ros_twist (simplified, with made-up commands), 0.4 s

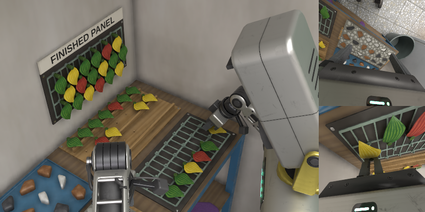R 267 -456 58, 47 -19 -86, 39 92 1, 12. L 385 123 300, 0 0 -100, 0 100 0, 110. Base. Camera 197 544 1042, 18 -72 -67, -97 -23 -1

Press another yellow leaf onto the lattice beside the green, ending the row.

right_twist: {linear: {x: -0.011, y: -0.001, z: -0.037}, angular: {x: 0.00, y: 0.01, z: -0.08}}
right_gripper: {position: 0.009}
left_twist: {linear: {x: 0.000, y: 0.000, z: 0.000}, angular: {x: 0.00, y: 0.00, z: 0.00}}
left_gripper: {position: 0.110}
cmd_vel: {linear: {x: 0.000, y: 0.000}, angular: {z: 0.000}}
